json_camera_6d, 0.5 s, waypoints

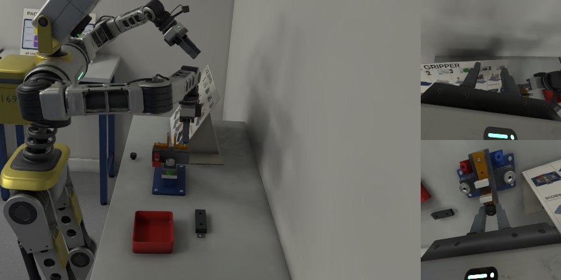R -82 -12 1564, -8 90 42, -4 -42 90, 23. L -55 -312 1693, 70 70 16, -19 40 -90, 45. Base. Camera 821, 8 -90 -42
{"right": {"position": [-0.082, -0.012, 1.564], "rotation": [-0.996, -0.059, -0.066, -0.035, -0.424, 0.905], "gripper": 0.023}, "left": {"position": [-0.055, -0.312, 1.693], "rotation": [0.690, -0.596, -0.411, -0.189, 0.400, -0.897], "gripper": 0.045}, "base": [0.000, 0.000, 0.000]}

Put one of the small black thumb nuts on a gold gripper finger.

{"right": {"position": [-0.083, -0.005, 1.568], "rotation": [-0.996, -0.059, -0.066, -0.035, -0.424, 0.905], "gripper": 0.000}, "left": {"position": [-0.054, -0.312, 1.692], "rotation": [0.690, -0.596, -0.411, -0.189, 0.400, -0.897], "gripper": 0.045}, "base": [0.000, 0.000, 0.000]}
